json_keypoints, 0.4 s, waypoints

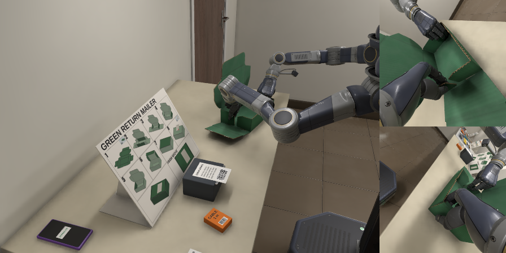R 505 -153 25, 10 1 -99, -3 100 1, 4, tips 18 32 124, 22 53 121, 6 50 120, -11 48 61, -23 43 51. L 611 59 48, 25 -3 -97, 9 100 -1, 0, tips 14 -39 124, 23 -50 125, 6 -51 125, -10 -42 56, -22 -42 51. Base. Camera 202 1236 742, 40 -76 -51, -89 -46 -2
{"right": {"points": [493.4, -153.8, 144.5, 505.8, -164.8, 25.1, 505.1, -140.6, 25.2], "thumb": [18.1, 31.9, 123.9], "index": [22.0, 52.5, 121.1], "middle": [5.5, 49.6, 120.0], "ring": [-11.3, 47.9, 61.4], "little": [-22.6, 43.2, 51.1]}, "left": {"points": [580.9, 62.1, 163.9, 611.9, 68.6, 47.7, 610.1, 48.7, 47.8], "thumb": [14.4, -39.4, 123.9], "index": [23.4, -50.3, 125.4], "middle": [5.9, -51.4, 124.8], "ring": [-9.8, -42.3, 56.0], "little": [-22.0, -41.5, 51.2]}, "base": [0.0, 0.0, 0.000]}

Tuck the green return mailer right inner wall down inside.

{"right": {"points": [495.0, -159.4, 130.9, 505.8, -165.2, 11.1, 505.7, -145.2, 11.8], "thumb": [17.5, 54.4, 115.9], "index": [22.0, 55.6, 122.1], "middle": [5.7, 52.6, 121.5], "ring": [-10.8, 45.0, 59.3], "little": [-21.8, 41.7, 51.2]}, "left": {"points": [580.3, 60.4, 156.2, 610.2, 68.2, 39.8, 608.2, 47.3, 39.7], "thumb": [21.1, -77.0, 102.2], "index": [18.2, -30.2, 115.1], "middle": [4.8, -33.2, 113.1], "ring": [-9.8, -42.5, 55.7], "little": [-21.3, -40.7, 52.0]}, "base": [0.1, -0.1, 0.000]}
